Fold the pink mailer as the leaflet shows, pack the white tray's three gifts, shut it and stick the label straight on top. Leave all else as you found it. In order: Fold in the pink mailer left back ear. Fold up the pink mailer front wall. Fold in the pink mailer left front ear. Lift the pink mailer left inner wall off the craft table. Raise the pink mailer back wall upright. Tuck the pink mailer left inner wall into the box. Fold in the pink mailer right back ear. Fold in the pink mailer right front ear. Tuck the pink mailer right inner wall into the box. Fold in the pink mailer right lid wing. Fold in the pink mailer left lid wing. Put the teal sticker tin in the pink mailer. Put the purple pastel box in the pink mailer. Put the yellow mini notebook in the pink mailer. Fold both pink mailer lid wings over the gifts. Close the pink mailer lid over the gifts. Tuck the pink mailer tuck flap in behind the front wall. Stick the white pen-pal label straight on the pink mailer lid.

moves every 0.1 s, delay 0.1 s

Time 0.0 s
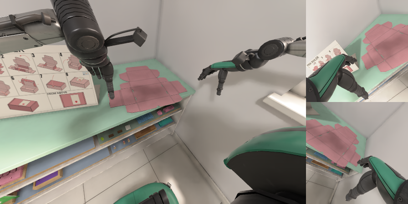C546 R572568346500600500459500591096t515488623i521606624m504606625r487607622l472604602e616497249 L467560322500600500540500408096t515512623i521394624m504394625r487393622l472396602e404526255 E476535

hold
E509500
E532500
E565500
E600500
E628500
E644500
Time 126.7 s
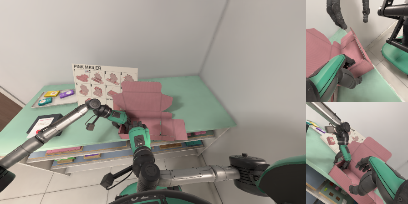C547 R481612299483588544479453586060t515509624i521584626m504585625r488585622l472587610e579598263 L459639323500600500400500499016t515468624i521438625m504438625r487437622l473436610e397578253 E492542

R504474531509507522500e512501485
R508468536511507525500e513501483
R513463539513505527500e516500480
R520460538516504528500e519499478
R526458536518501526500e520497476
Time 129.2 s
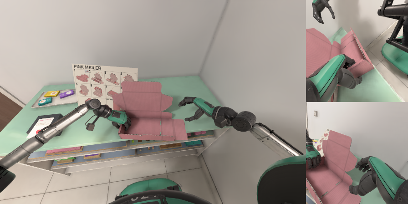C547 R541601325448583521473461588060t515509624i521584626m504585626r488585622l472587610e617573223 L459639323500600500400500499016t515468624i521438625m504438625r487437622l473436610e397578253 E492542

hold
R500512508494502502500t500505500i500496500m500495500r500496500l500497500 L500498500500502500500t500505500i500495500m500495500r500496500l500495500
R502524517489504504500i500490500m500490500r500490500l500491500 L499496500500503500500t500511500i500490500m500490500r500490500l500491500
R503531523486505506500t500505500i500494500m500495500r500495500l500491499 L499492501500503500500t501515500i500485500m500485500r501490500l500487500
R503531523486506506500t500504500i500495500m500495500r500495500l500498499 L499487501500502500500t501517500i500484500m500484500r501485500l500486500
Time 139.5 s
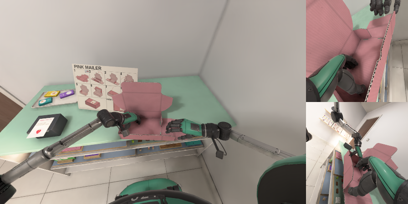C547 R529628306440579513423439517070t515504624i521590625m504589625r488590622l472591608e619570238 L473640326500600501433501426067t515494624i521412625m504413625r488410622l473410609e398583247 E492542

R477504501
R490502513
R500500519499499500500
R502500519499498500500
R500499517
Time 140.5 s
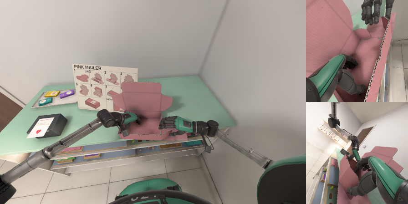C547 R519630315431572511429430512071t517504625i521590625m504589625r488590622l472591608e609584242 L473640326500600501433501426067t515494624i521411625m504413625r488410622l473410609e398583248 E492542

R487500514
R484500513500498500500t497501500
R481500511501498500500
R479500509501497500500
R478500506500498500500t499502500
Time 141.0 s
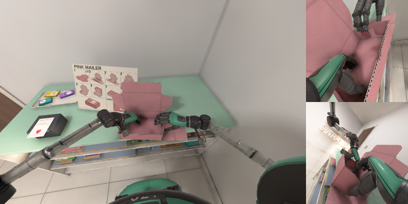C547 R512630321431572509429431510071t514503624i521590625m504589625r488590622l472591608e604587250 L473640326500600501433501426067t515494624i521411625m504413625r488410622l473410609e398583248 E492542

R479500502500498500500
R481500499500497500500
R483500497500496499500t500502500
R484501495500495499500
R485501493500495498500t501502500
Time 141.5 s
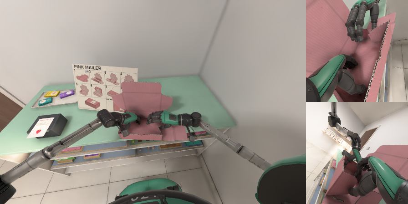C547 R502630321431572506428431506070t513504624i521590625m504589625r488590622l472591608e599590255 L473640326500600501433501426067t515494624i521411625m504413625r488410622l473410609e398583248 E492542

R486501492500494498500e497498510
R487500491500493498500t502501500
R489501490500493498500
R489501489499493498500
R493500492
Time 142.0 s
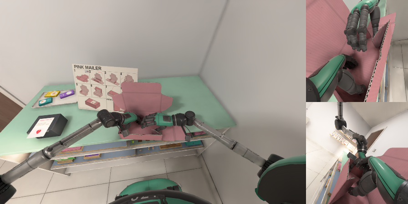C547 R496630317433575499425433498069t514505624i521590625m504589625r488590622l472591608e597590259 L473640326500600501433501426067t515494624i521411625m504413625r488410622l473410609e398583248 E492542

R497501497500498499500
R500501500
Rt501500500
hold
R505500504499503501500
R517499513499509503500t501499500
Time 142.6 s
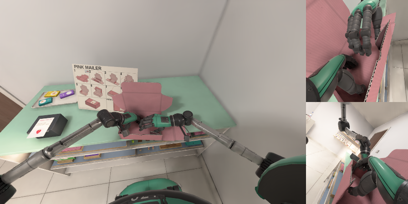C547 R494630314435576496425435495069t515505624i521590625m504589625r488590622l472591608e596590260 L473640326500600501433501426067t515494624i521411625m504413625r488410622l473410609e398583248 E492542

R531499518500514504500
R543500515500514503500
R550500507500513501500e526486475
R554500501499512497500
R555502496499510493500t499500500
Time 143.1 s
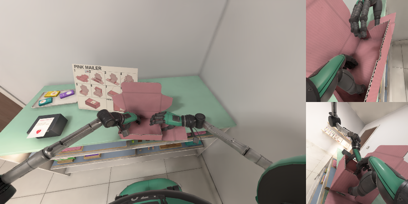C547 R510630321432573508428431509070t516504624i521590625m504589625r488590622l472591608e604587251 L473640326500600501433501426067t515494624i521411625m504413625r488410622l473410609e398583248 E492542

R555503492498507491500
R553505488498504491500
R551508485498499491500e523467488
R544515485498496492500e515476495
R530527491499494494500e502497501
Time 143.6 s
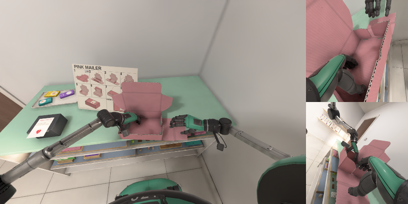C547 R538632316444582514421442519070t515504624i521590625m504589625r488590622l472591608e618572241 L473640326500600501433501426067t515494624i521411625m504413625r488410622l473410609e398583248 E492542

R511533495499495498500e491516504
R491524499500497501500
R482506501500499502500
R483484502500499502500
R488468503500499502500
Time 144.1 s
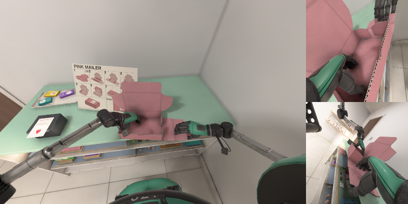C547 R542642313446583510418445514070t515504624i521590625m504589625r488590622l472591608e616575241 L473640326500600501433501426067t515494624i521411625m504413625r488410622l473410609e398583247 E492542

R487457504500500502500
R481453505500500503500t500505501e511480505
R473453508t500505501e508483511
R466458511t500505501e502491516
R459466513e495502520
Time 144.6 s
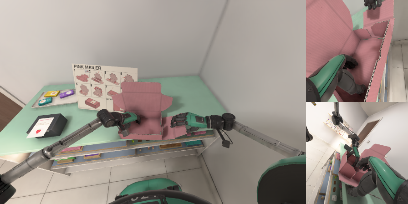C547 R534622315443581510420442514071t515503624i521590625m504589625r488590622l472591608e620567244 L473640326500600501433501426067t515494624i521411625m504413625r488410622l473410609e398583248 E492542

R453474514t499504500e489511524
R448484514e483519527
R453491511e482519525
R472496506
R498497502
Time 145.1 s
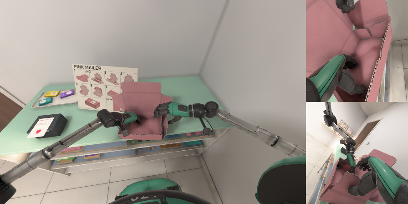C547 R511611321442581509420442513069t515506625i521590625m504589625r488590622l472591608e614573256 L473640326500600501433501426067t515494624i521411625m504413625r488410622l473410609e398583248 E492542

R527495500501501502500t499501500
R545494499501500503500
R553495498500500503500
R553499497500500503500t500500499
R552505496500501503500t501499500e508493471
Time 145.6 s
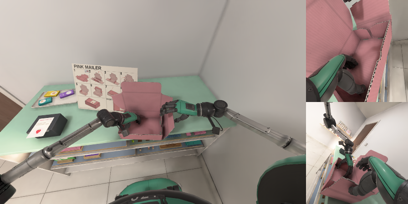C547 R524608321440579510422439513069t514506625i521590625m504589625r488590622l472591608e619568250 L473640326500600501433501426067t515494624i521411625m504413625r488410622l473410609e398583248 E492542

R552511495500502502500e501506468
R552515493500502502500e496512468
R545515493500501502500t500499500e494514474
R526509496e495510486
R509504499
